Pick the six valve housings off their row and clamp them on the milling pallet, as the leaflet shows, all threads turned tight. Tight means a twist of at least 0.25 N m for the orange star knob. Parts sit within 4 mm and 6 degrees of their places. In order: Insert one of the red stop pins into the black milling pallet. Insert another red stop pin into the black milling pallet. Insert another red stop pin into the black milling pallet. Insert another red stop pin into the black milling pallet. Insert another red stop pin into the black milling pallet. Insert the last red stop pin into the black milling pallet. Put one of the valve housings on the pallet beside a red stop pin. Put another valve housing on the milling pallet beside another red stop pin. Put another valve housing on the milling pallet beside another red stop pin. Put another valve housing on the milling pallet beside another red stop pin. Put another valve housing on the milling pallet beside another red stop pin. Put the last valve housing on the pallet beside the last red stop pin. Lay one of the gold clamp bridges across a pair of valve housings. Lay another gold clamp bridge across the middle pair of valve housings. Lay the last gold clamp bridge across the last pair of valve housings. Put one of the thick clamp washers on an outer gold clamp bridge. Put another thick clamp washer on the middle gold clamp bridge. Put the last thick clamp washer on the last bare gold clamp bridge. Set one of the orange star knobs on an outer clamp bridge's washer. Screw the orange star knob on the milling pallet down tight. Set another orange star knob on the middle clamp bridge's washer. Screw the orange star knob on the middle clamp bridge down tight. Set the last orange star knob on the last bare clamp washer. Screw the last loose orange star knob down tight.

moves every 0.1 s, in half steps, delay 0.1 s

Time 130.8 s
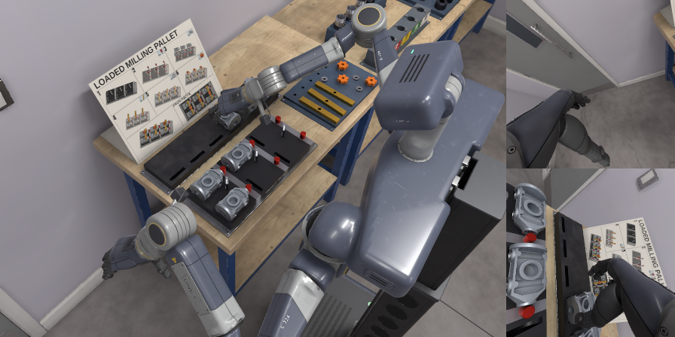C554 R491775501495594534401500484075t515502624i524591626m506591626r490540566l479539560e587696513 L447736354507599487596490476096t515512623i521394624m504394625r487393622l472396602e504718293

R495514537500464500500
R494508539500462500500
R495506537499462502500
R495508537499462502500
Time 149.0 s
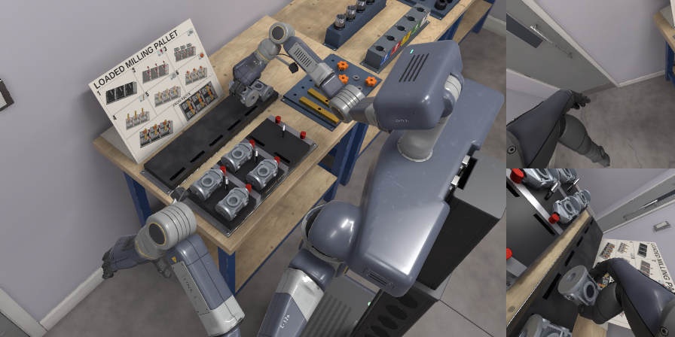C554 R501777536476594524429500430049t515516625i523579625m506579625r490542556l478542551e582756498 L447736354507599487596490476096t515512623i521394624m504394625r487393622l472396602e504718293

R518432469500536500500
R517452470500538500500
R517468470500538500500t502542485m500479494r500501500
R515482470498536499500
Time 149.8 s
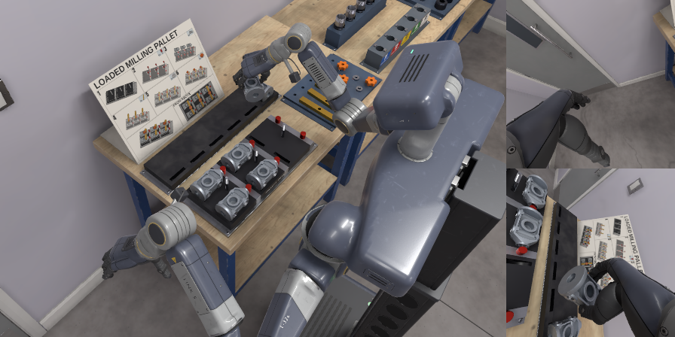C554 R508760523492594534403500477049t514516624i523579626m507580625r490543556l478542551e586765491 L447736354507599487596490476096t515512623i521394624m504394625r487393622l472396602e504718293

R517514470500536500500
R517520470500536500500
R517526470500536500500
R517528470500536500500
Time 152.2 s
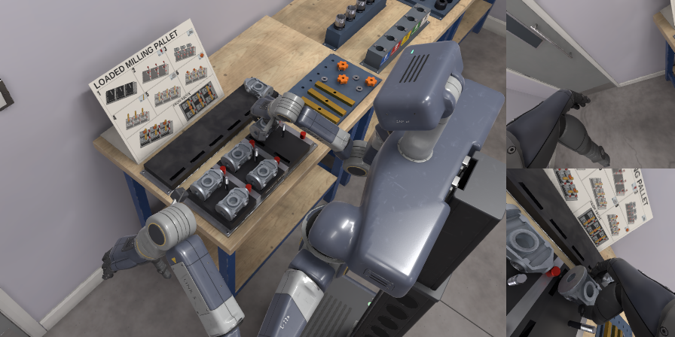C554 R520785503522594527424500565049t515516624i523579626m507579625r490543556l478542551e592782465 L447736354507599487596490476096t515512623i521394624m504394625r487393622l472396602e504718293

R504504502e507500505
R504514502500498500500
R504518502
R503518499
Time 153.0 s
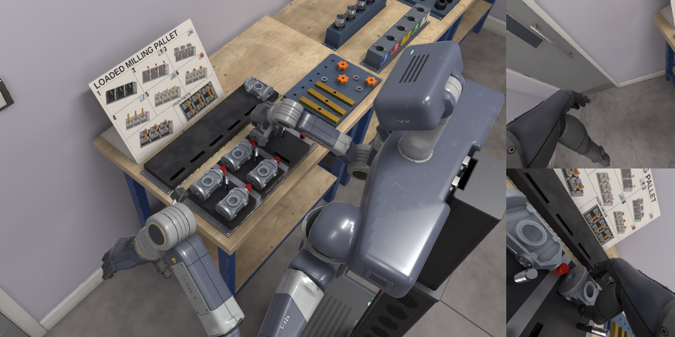C554 R521791503522594527423500564049t515516624i523579625m507579625r490543556l478542551e595783462 L447736354507599487596490476096t515512623i521394624m504394625r487393622l472396602e504718293

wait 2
R504500502t502522496i500488499m499489498
Rt501500500i500499500m500499500
Rt500499500i500502500m500501500
Rt500498500i499503500m500503500
Rt500498500i500504500m500504500
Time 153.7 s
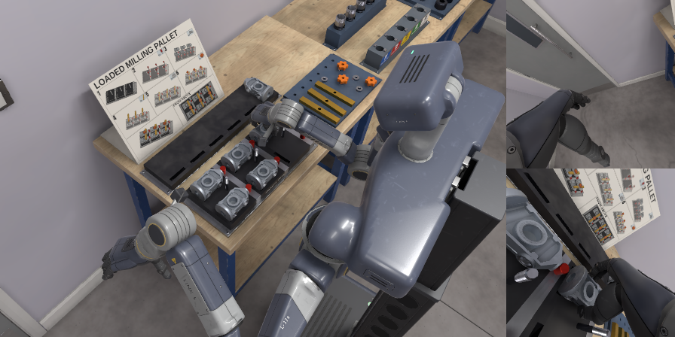C554 R521791503522594527423500564052t515513624i524581626m507581625r490543556l478542551e596783462 L447736354507599487596490476096t515512623i521394624m504394625r487393622l472396602e504718293

R502496501t500491499i500507500m500508500r500499502l500499501
R503478499t500487500i500511500m500512500r500497503l501498505
R503458499t500490500i500507500m499507500r500498506l500499503
R502440501t500496500i500502500m499502500r500499504l501498505
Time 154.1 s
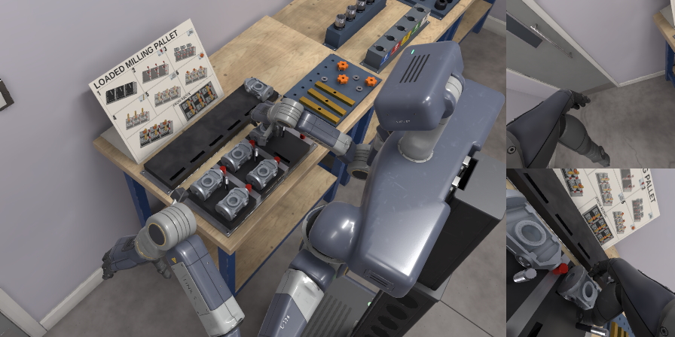C554 R521790503522594527423500564069t515505624i524589626m507590626r490541558l478541553e595783463 L447736354507599487596490476096t515512623i521394624m504394625r487393622l472396602e504718294

R502434505500496500500t500501500l500500503
R500446520500484500500r500500502
R499464532498472499500r500500502l500500502
R501478542498466499500r500500502
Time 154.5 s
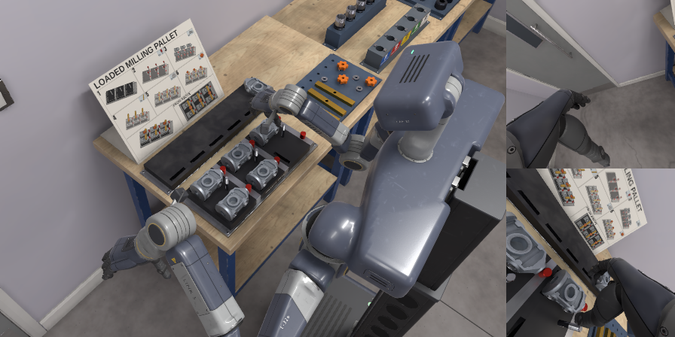C554 R520777505520594528420500560075t515502624i524591626m506592626r490540562l478540557e589779470 L447736354507599487596490476096t515512623i521394624m504394625r487393622l472396602e504718294

R501488544499462502500r500500502
R499492543499462502500r500500502l501500501
R500492541500464500500r500500502
R500496541502464501500l501499501
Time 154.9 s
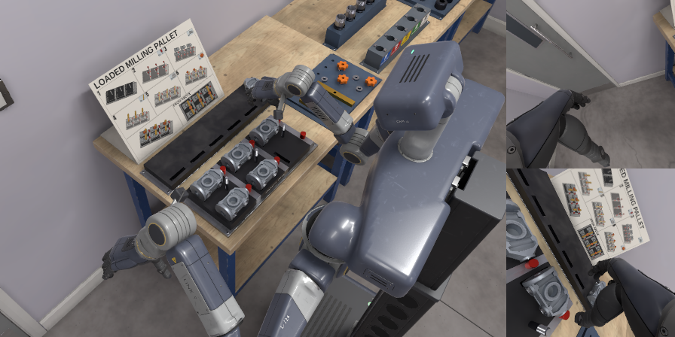C554 R519774514512594532407500536074t515502624i524591626m506592626r490540565l478540559e591777475 L447736354507599487596490476096t515512623i521394624m504394625r487393622l472396602e504718293

R499500543501462503500
R499500543499462502500
R501502544500464500500
R501504544500464500500e510480533
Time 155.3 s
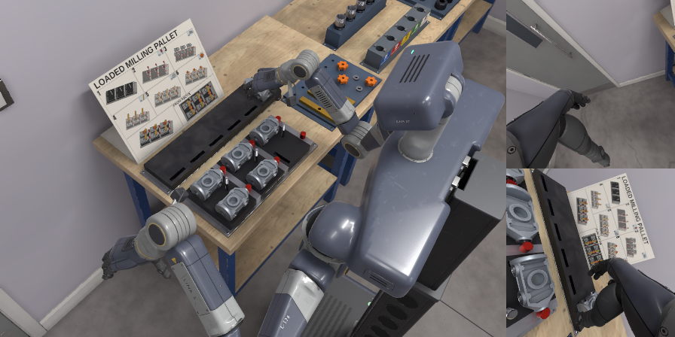C554 R518774523503594534400500508074t515502624i524591626m506592626r490540566l479539560e593775480 L447736354507599487596490476096t515512623i521394624m504394625r487393622l472396602e504718293

R501504544500464500500e509478534
R499504543499464502500
R499506543499462502500
R499508543500462500500
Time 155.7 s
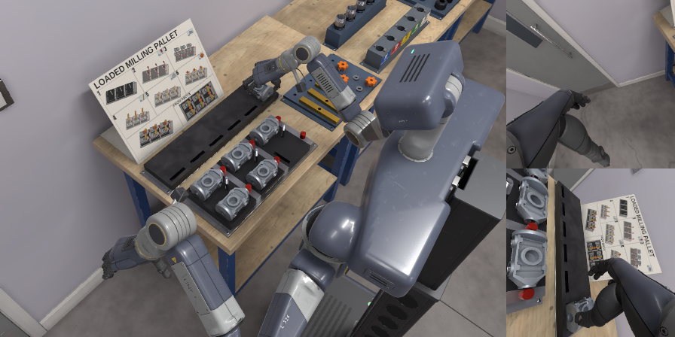C554 R517775533493594533402500480074t515502624i524591626m506592626r490540566l479539560e595770487 L447736354507599487596490476096t515512623i521394624m504394625r487393622l472396602e504718293

R500510541502464501500
R499512543502464501500
R499514543500464500500
R499516543500462500500
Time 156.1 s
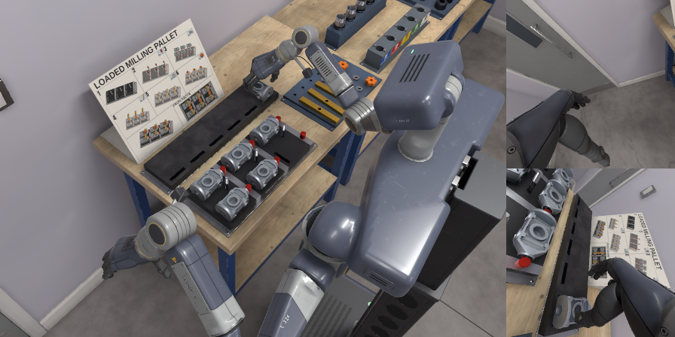C554 R516777542484594531411500454074t515502624i524591626m506592626r490540566l479539560e593763495 L447736354507599487596490476096t515512623i521394624m504394625r487393622l472396602e504718293

R499516543500462500500
R498516540500466500500
R500518535502470501500
R501524522502480501500
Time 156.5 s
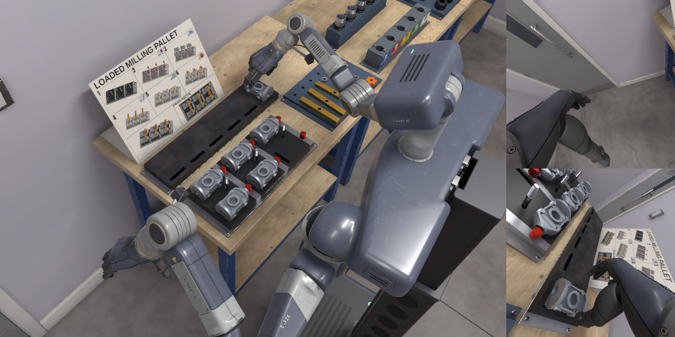C554 R515781552477594524427500431074t515502624i524591626m506592626r490540566l479539560e589752503 L447736354507599487596490476096t515512623i521394624m504394625r487393622l472396602e504718293

R502528512500488500500
R502520505
hold
hold
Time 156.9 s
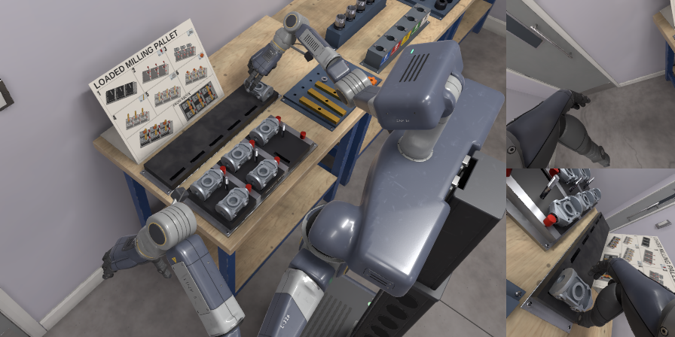C554 R515786555474594522435500424074t515502624i524591626m506592626r490540566l479539560e585747505 L447736354507599487596490476096t515512623i521394624m504394625r487393622l472396602e504718293

hold
hold
R503508499t500504500i500498500m500496500
R503520497t500505500i500497500m500495500
R502528496t500505500m500495500
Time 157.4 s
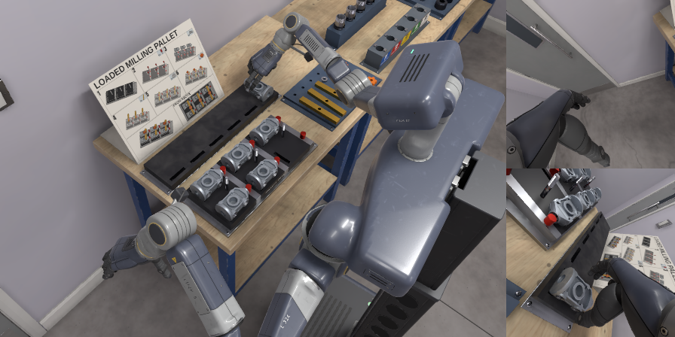C554 R515787555474594522435500424073t515503624i524591626m506591626r490540566l479539560e585747505 L447736354507599487596490476096t515512623i521394624m504394625r487393622l472396602e504718293

R501528498t500505500i500497500m500495500
R503522499t500505500i500497500m500495500
R503516499t500504500i500497500m500495500
Rt499504500i500497500m500495500
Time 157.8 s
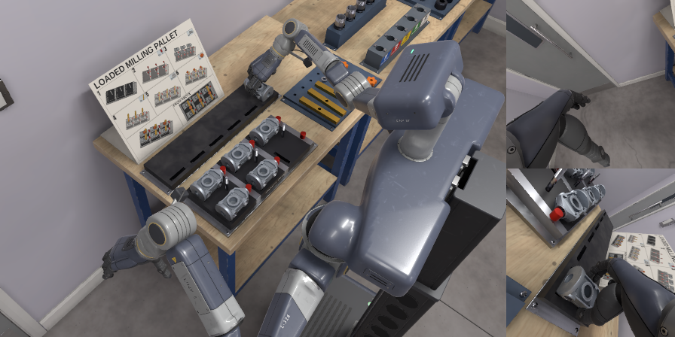C554 R515793555474594522435500424061t516509624i523587626m506584626r490540566l479539560e585748504 L447736354507599487596490476096t515512623i521394624m504394625r487393622l472396602e504718293

Rt499504500i500497500m500499500
Rt500504500i500497500
Rt500499500i500496500
Ri500496500
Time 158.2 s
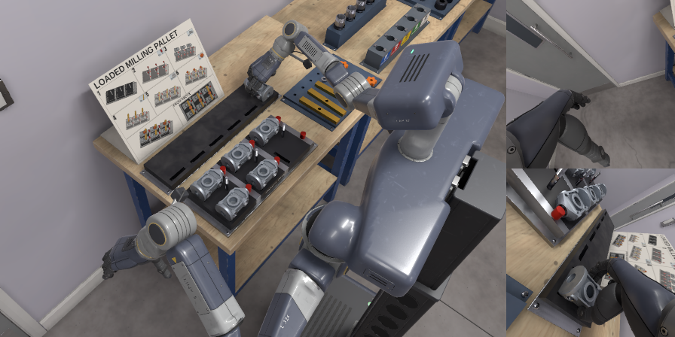C554 R515794555474594522435500424055t515513624i523583626m506582626r490540566l479539560e585748504 L447736354507599487596490476096t515512623i521394624m504394625r487393622l472396602e504718293

Ri500496500
Rt500507499m500496499
Rt502524496i499489498m500488497r500500498l500500498
Rt503538490i499482496m500482495r500500497
Rt504541487i498479495m499480494r500500497l501500497
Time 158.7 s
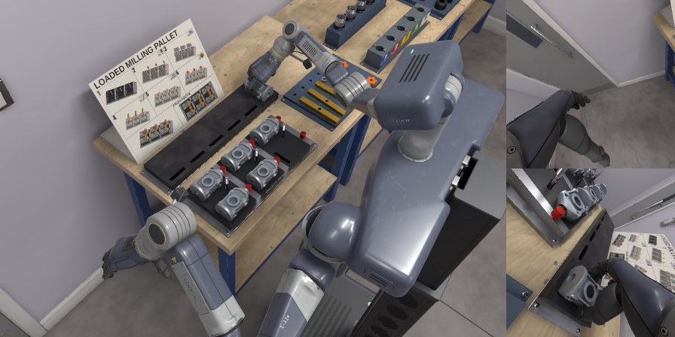C554 R515794555474594522435500424050t515515624i523580625m506580625r490540565l479539559e585748504 L447736354507599487596490476096t515512623i521394624m504394625r487393622l472396602e504718293

Rt504542486i498477495m499478494r500500497
Rr500500497l501501497
Rr500500497
Rt504542486r500500497l500500498
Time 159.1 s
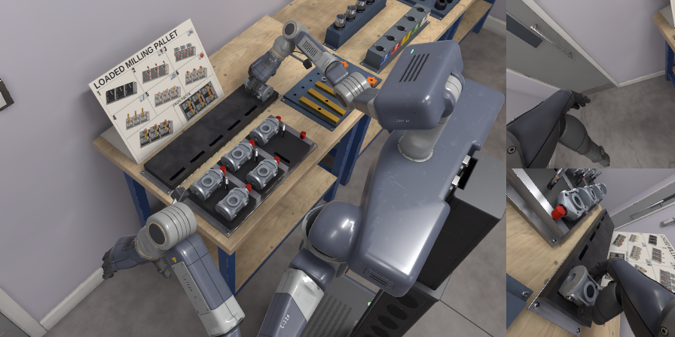C554 R515794555474594522435500424049t515516624i523579625m506579625r490540561l479539555e585748504 L447736354507599487596490476096t515512623i521394624m504394625r487393622l472396602e504718293

R502498496r500501497l500500498
hold
Rr500501498l500501498
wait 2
R501482498r499501499l500501499
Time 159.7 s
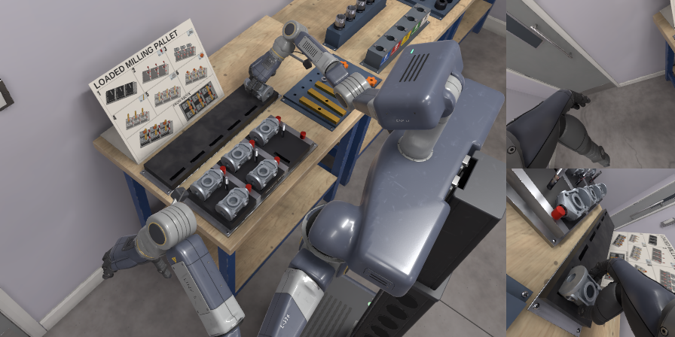C554 R515794555474594522435500424049t515516624i523579625m506579625r490541557l479540552e585749504 L447736354507599487596490476096t515512623i521394624m504394625r487393622l472396602e504718293

R502464496
R505440493501504503500
R509422484500508500500r500502499
R513410469500518500500
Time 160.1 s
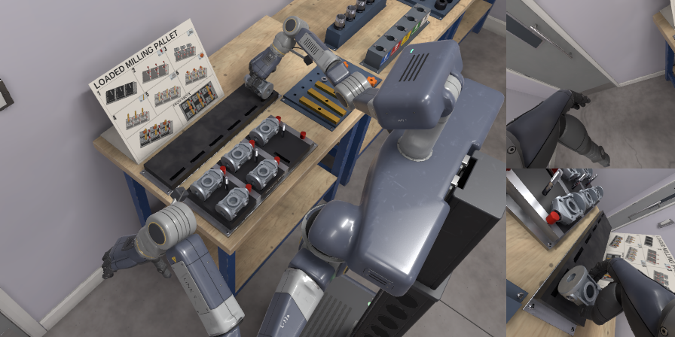C554 R515787554474594523434500425049t515516624i523579625m506579625r490542556l478541551e586749504 L447736354507599487596490476096t515512623i521394624m504394625r487393622l472396602e504718293

R517410455500528500500e531530489
R519418447500532500500
R520428443500534500500
R520446443499536502500
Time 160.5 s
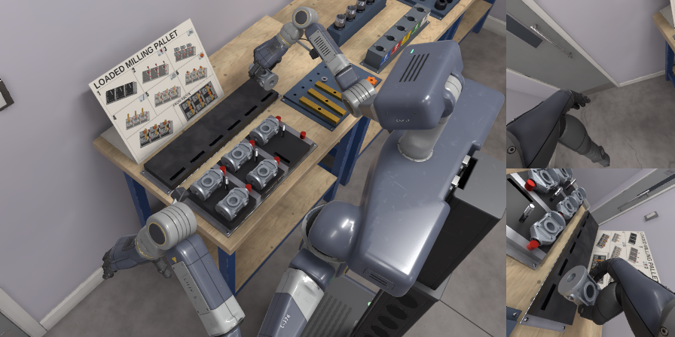C554 R518769546479594527422501438049t515516624i523579625m506579625r490543556l478541551e592755502 L447736354507599487596490476096t515512623i521394624m504394625r487393622l472396602e504718293

R521462442497536501500
R520470443498536499500
R520472443500536500500
R521476442500536500500
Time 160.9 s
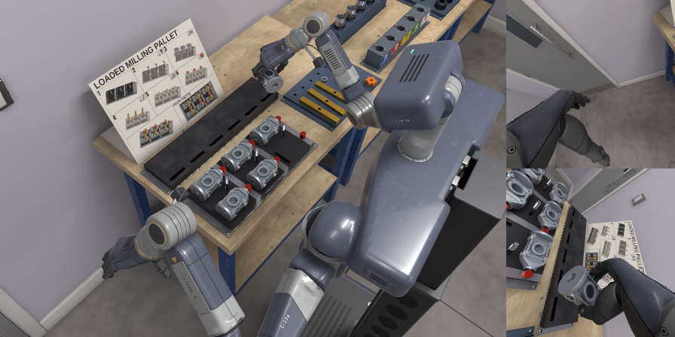C554 R523760534487594532408500461049t515516624i523579625m506579625r490543556l478541551e595762496 L447736354507599487596490476096t515512623i521394624m504394625r487393622l472396602e504718293

R520480443500536500500
R520490443500536500500
R520500443498536499500
R522510444498536499500
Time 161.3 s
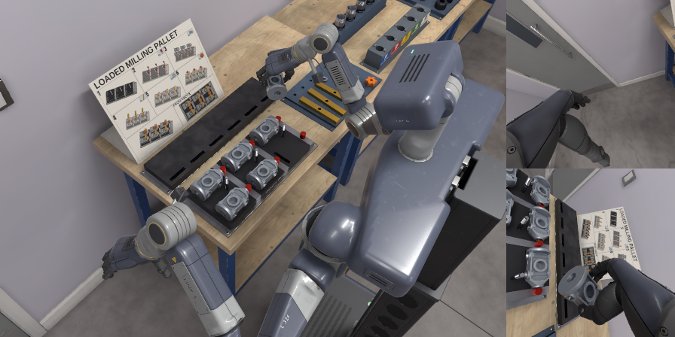C554 R527756521496594535401500488049t515516624i523579625m506579625r490543556l478541551e596768490 L447736354507599487596490476096t515512623i521394624m504394625r487393622l472396602e504718293

R522518444500536500500
R520524443500536500500
R520528443500536500500
R521528446500536500500
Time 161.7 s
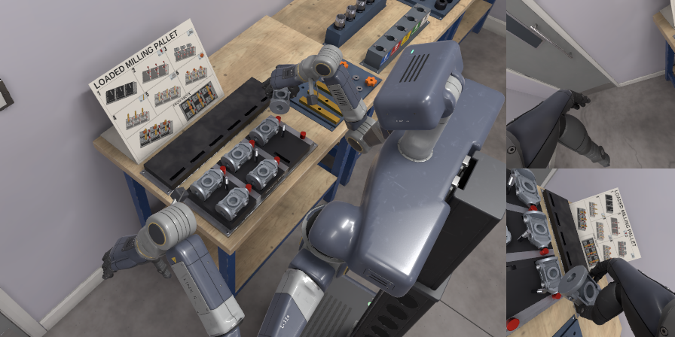C554 R532760509505594534401500516049t515516624i523579625m506579625r490543556l478541551e596775481 L447736354507599487596490476096t515512623i521394624m504394625r487393622l472396602e504718293

R521528446500534500500
R521528446500534500500
R521530446498536499500
R521530446498536499500
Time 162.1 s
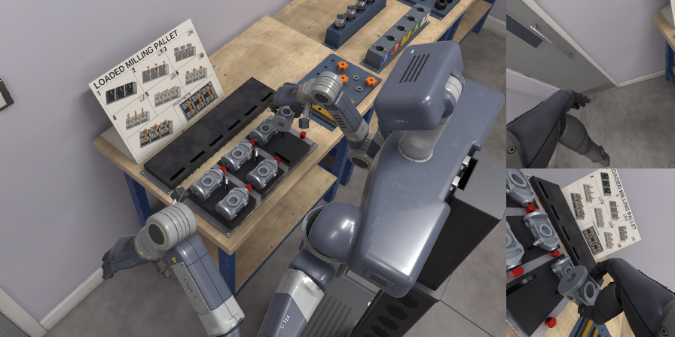C554 R536767497514594532409499542049t515516624i523579625m506579625r490543556l478541551e598781470 L447736354507599487596490476096t515512623i521394624m504394625r487393622l472396602e504718293

R520532450500534500500
R516544463500524500500
R511554479500514500500
R506550492
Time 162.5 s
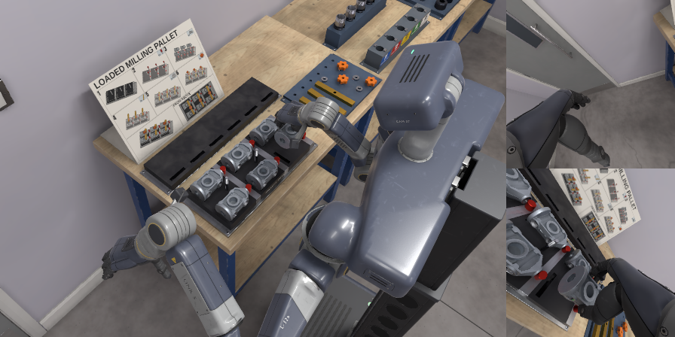C554 R540775486521594527422499562049t515516624i523579625m506579625r490543556l478541551e601784458 L447736354507599487596490476096t515512623i521394624m504394625r487393622l472396602e504718294

R503538499
R502520501500500500500
Rt502542486m499479494
hold
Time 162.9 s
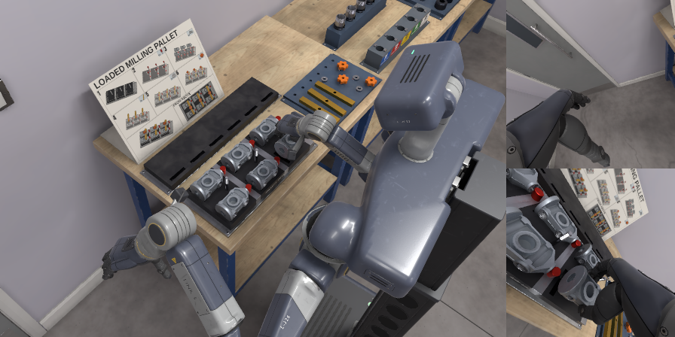C554 R540784485522594526423500564049t515516624i523579625m506579625r490543556l478541551e607786447 L447736354507599487596490476096t515512623i521394624m504394625r487393622l472396602e503718294

hold
hold
hold
R504500502
R505500504
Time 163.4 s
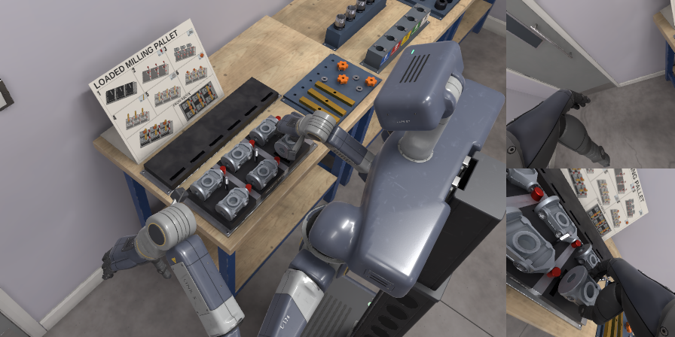C554 R540784485522594526423500564049t514516624i523579625m506579625r490543556l478541551e607786447 L447736354507599487596490476096t515512623i521394624m504394625r487393622l472396602e503718294

hold
hold
hold
R503506499
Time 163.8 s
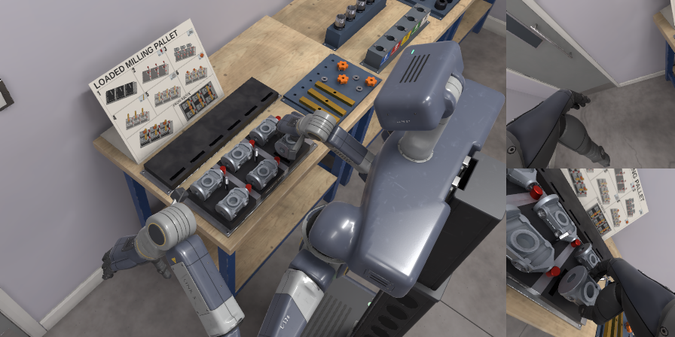C554 R540784486522594526423500564049t514516624i523579625m506579625r490543556l478541551e607786446 L447736354507599487596490476096t515512623i521394624m504394625r487393622l472396602e503718294

R503516499500502500500
R504518502
R503518499
R503520499
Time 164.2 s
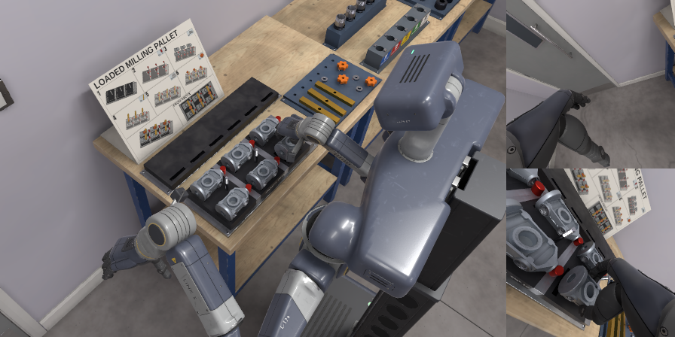C554 R540788486522594526424500565049t514516624i523579625m506579625r490543556l478541551e609786443 L447736354507599487596490476096t515512623i521394624m504394625r487393622l472396602e503718294

R502520501
R504512502
hold
hold
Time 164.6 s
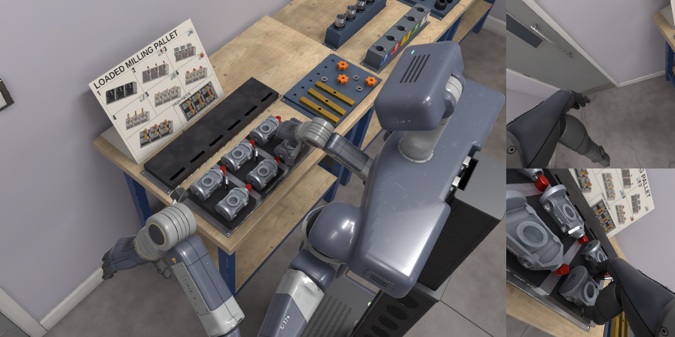C554 R540791486522594526424500565049t514516624i523579625m506579625r490543556l478541551e611786438 L447736354507599487596490476096t515512623i521394624m504394625r487393622l472396602e503718294

hold
R502502501t502523496i500488499m500489498
Rt501500500i500500501m500499500
Rt500499500i500502500m500501500
Rt500498500i500503500m500503500
Rt500497500i500503500m500503500
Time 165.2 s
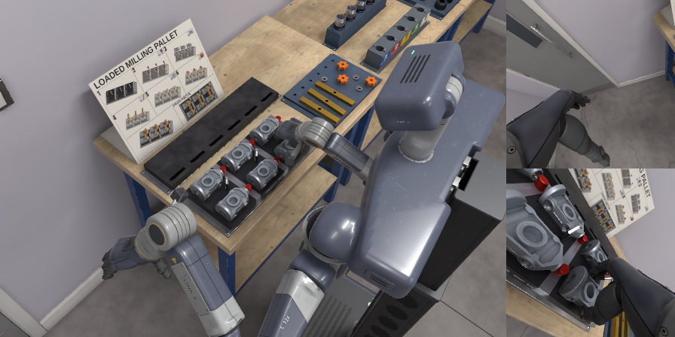C554 R540792486522594526424500565053t514513624i523581626m506581625r490543556l478541551e611786438 L447736354507599487596490476096t515512623i521394624m504394625r487393622l472396602e503718294

R504496500t501491500i500507500m500507500r500499502l500499502
R504478500t501492500i500505500r500500504l501497503
R502458501t501496500i500502500m500502500r500499504l501498505
R502442501t500501500r500497504
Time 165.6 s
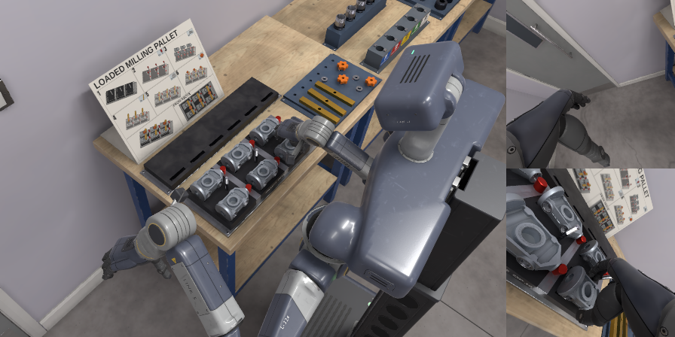C554 R541789486522594526424500565067t515505624i523587626m506588625r490543559l478539554e610786440 L447736354507599487596490476096t515512623i521394624m504394625r487393622l472396602e503718294

R505436504497496501500t500502500r500497504e461492590
R513440516494486504500r500499504l500500502
R521452531491478507500r500501503
R525464537488472508500r500500502l500500502
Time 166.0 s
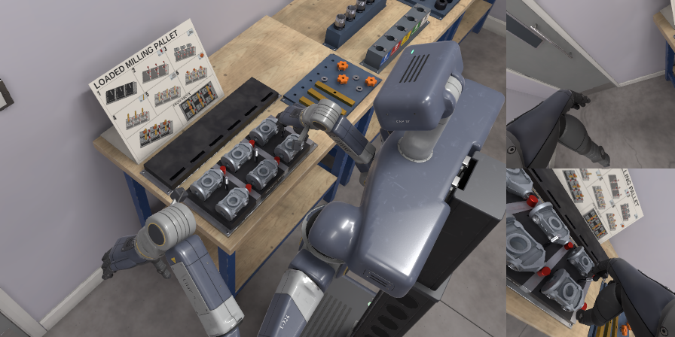C554 R542776488518595525420500559065t515507624i523587626m506587625r490540564l478539557e604785455 L447736354507599487596490476096t515512623i521394624m504394625r487393622l472396602e503718294

R526474542486470507500r500500502
R525478543486468507500l501500502
R526478542486468507500
R525478539484468506500
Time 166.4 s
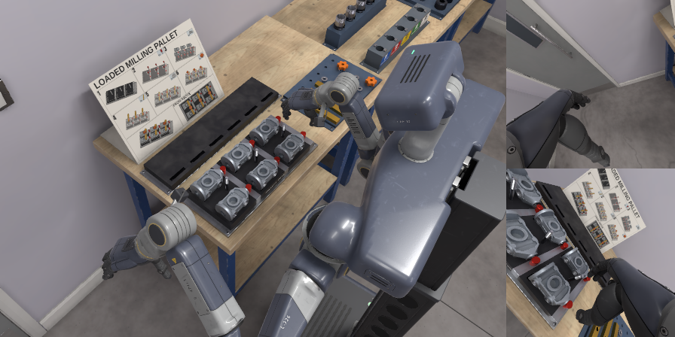C554 R546770497508598519408500539065t515507624i523587626m506587625r490540566l479539559e604784462 L447736354507599487596490476096t515512623i521394624m504394625r487393622l472396602e504718294

R523478538485470504500
R519482532488476503500
R515488522492484503500
R510494511495492502500
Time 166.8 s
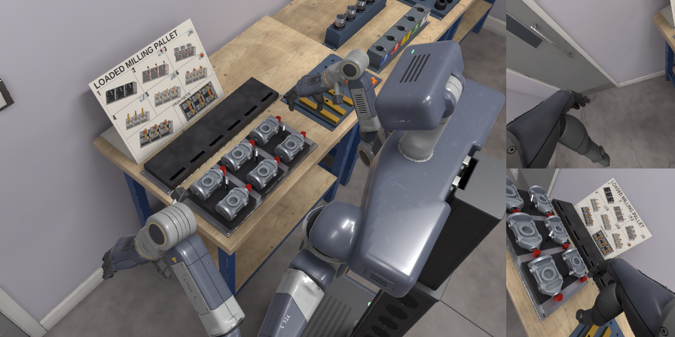C554 R550766504502599510402500520065t515507624i523587626m506587625r490540566l479539560e605780472 L447736354507599487596490476096t515512623i521394624m504394625r487393622l472396602e504718294

hold
R502498501500500500500
hold
hold
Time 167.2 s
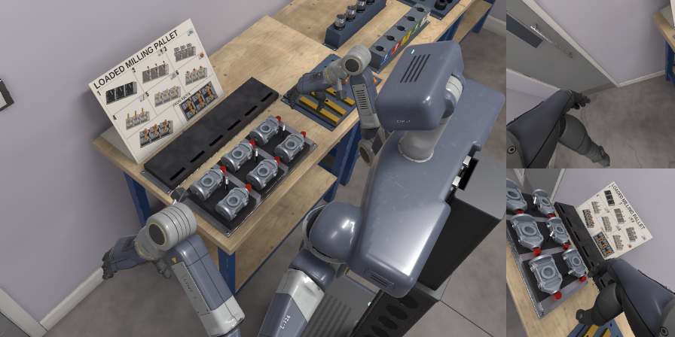C554 R551766505501600509402500518065t515507624i523587626m506587625r490540566l479539560e606779473 L447736354507599487596490476096t515512623i521394624m504394625r487393622l472396602e504718294

R500502500500496500500
R498504504501490498500e506494511
R496508509502482494500
R495512517501472492500e511484529
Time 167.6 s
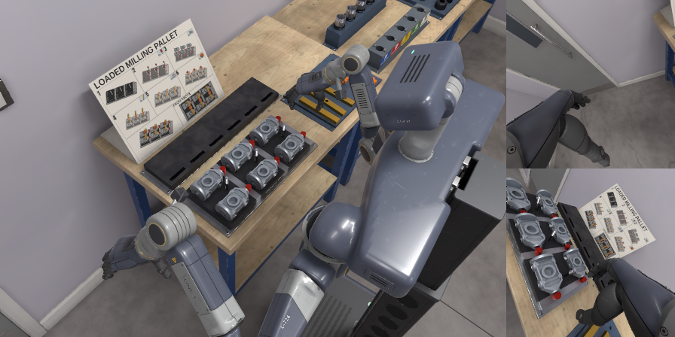C554 R550766506502600509401501512065t515507624i523587626m506587625r490540566l479539560e606779474 L447736354507599487596490476096t515512623i521394624m504394625r487393622l472396602e504718294

R492516523500464489500e516478538
R496520529500458489500e518474543
R501524533500452489500e521470546
R507526538498450490500e527464549
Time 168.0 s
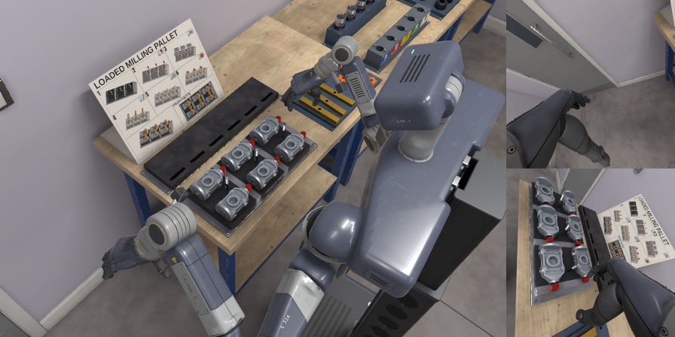C554 R549770511508599511402509484065t515507624i523587626m506587625r490540566l479539560e609775482 L447736354507599487596490476096t515512623i521394624m504394625r487393622l472396602e504718294

R514528543493452491500e531456550
R522528549492454494500e536452548
R533526554491458496500e539448545
R543524556489464500500e541446542
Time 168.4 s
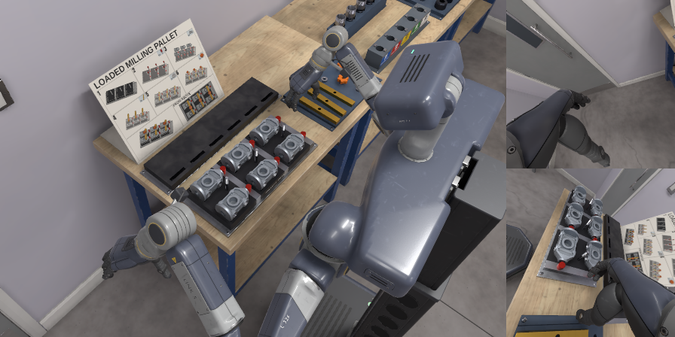C554 R552777521510599509415514449065t515507624i523587626m506587625r490540566l479539560e616765493 L447736354507599487596490476096t515512623i521394624m504394625r487393622l472396602e504718293

R552520557488470503500e541444537
R558516558489478504500e539446530
R560512557492484508500e537446525
R560508552494490508500e535450520
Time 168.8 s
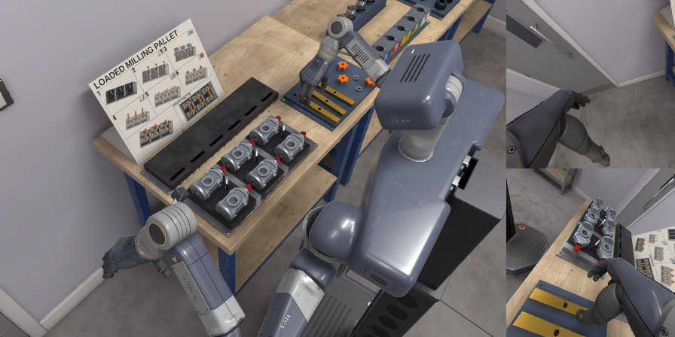C554 R564781534507600503427507432065t515507624i523587626m506587625r490540566l479539560e625754501 L447736354507599487596490476096t515512623i521394624m504394625r487393622l472396602e504718293

R556502546497494507500e530456515
R549500539497496507500e523464512
R537498529e517472507
R525498517501500503500e511482505
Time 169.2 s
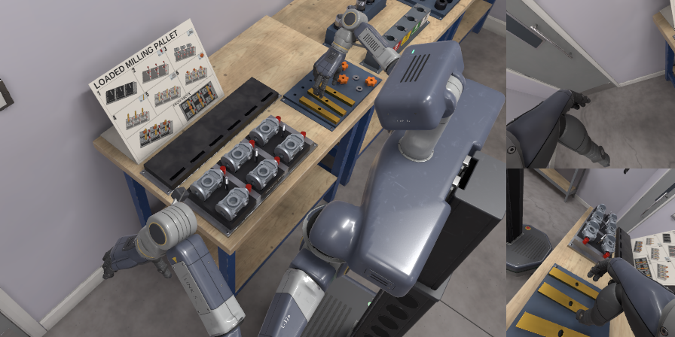C554 R575782543501600499430500429065t515507624i523587626m506587625r490540566l479539560e632744504 L447736354507599487596490476096t515512623i521394624m504394625r487393622l472396602e504718293

R512498507e506490501
hold
hold
hold
hold
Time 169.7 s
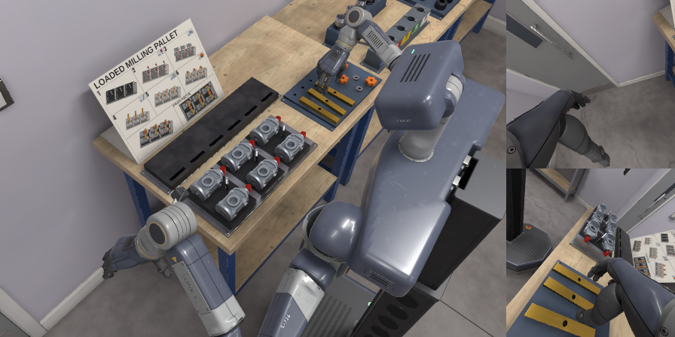C554 R577782545500600500430500429065t515507624i523587626m506587625r490540566l479539560e634741505 L447736354507599487596490476096t515512623i521394624m504394625r487393622l472396602e504718294

hold
R500498496
hold
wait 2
R503510499t500508500i500494500m500492500
